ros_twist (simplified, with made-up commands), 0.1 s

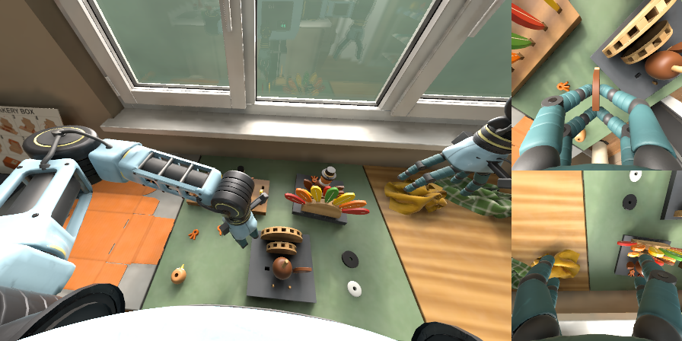R 413 -420 276, 0 0 -100, 0 100 0, 112, tips 19 -66 131, 19 66 131, -19 66 131, -19 -66 131. L 292 62 137, 1 0 -100, -70 -71 -1, 3, tips 19 9 130, 19 -10 131, -19 -5 130, -19 5 130. Base. Camera 129 6 633, 62 6 -78, 9 -100 0

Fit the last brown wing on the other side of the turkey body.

right_twist: {linear: {x: 0.000, y: 0.000, z: 0.000}, angular: {x: 0.00, y: 0.00, z: 0.00}}
right_gripper: {position: 0.112}
right_thumb: {thumb_x: 0.000, thumb_y: 0.000, thumb_z: 0.000}
right_index: {index_x: 0.000, index_y: 0.000, index_z: 0.000}
right_middle: {middle_x: 0.000, middle_y: 0.000, middle_z: 0.000}
right_ring: {ring_x: 0.000, ring_y: 0.000, ring_z: 0.000}
left_twist: {linear: {x: -0.120, y: -0.091, z: -0.054}, angular: {x: 0.01, y: 0.02, z: -1.38}}
left_gripper: {position: 0.000}
left_thumb: {thumb_x: 0.000, thumb_y: 0.000, thumb_z: 0.000}
left_index: {index_x: 0.000, index_y: 0.000, index_z: 0.000}
left_middle: {middle_x: 0.000, middle_y: 0.000, middle_z: 0.000}
left_ring: {ring_x: 0.000, ring_y: 0.000, ring_z: 0.000}
cmd_vel: {linear: {x: 0.000, y: 0.000}, angular: {z: 0.00}}
